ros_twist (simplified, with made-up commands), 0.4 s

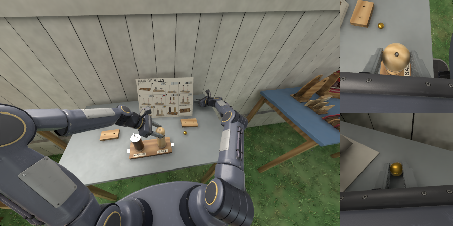R 787 -369 17, 75 44 -50, 50 -86 -1, 23. L 408 -13 171, 0 -71 -70, -100 0 0, 52. Base. Camera 52 -13 697, 67 -11 -73, -15 -99 0

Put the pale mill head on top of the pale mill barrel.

right_twist: {linear: {x: 0.000, y: 0.000, z: 0.000}, angular: {x: 0.00, y: 0.00, z: 0.00}}
right_gripper: {position: 0.000}
left_twist: {linear: {x: 0.001, y: 0.001, z: -0.008}, angular: {x: 0.00, y: 0.00, z: 0.00}}
left_gripper: {position: 0.042}
cmd_vel: {linear: {x: 0.000, y: 0.000}, angular: {z: 0.000}}
